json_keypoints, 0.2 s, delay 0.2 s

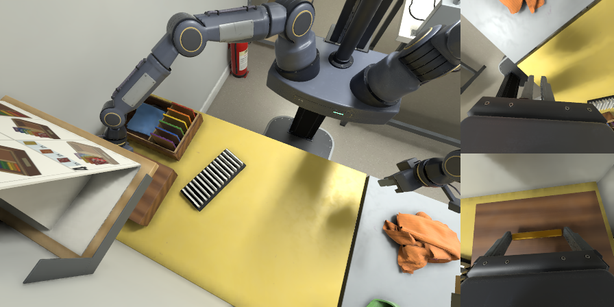R 696 -568 101, 61 -1 -79, -2 -100 0, 109. L 370 249 152, -9 -19 -98, 75 -66 7, 14. Base. Camera 740 -70 801, -36 -21 -91, -43 90 -4
{"right": {"points": [622.4, -566.2, 196.2, 697.5, -503.2, 101.5, 694.6, -632.3, 101.4]}, "left": {"points": [380.1, 271.7, 269.4, 382.6, 237.3, 153.2, 357.2, 259.7, 151.0]}, "base": [0.0, 0.0, 0.000]}

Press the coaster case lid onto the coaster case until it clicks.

{"right": {"points": [629.5, -565.9, 187.5, 704.7, -503.0, 92.8, 701.7, -632.2, 92.8]}, "base": [0.1, 0.0, 0.000]}
